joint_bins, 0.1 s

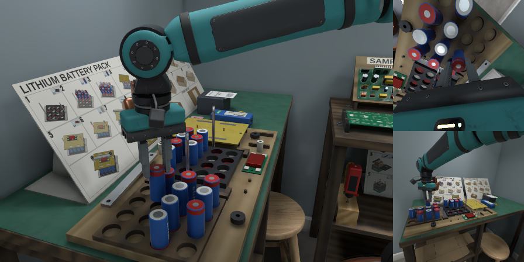R joints -27 1 103 0 76 64, 599 271 921, 0 0 -100, 61 79 0, 31. Camera 289 711 1217, 42 -83 -38, -90 -45 -1

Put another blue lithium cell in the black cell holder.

131 127 123 128 135 125 55
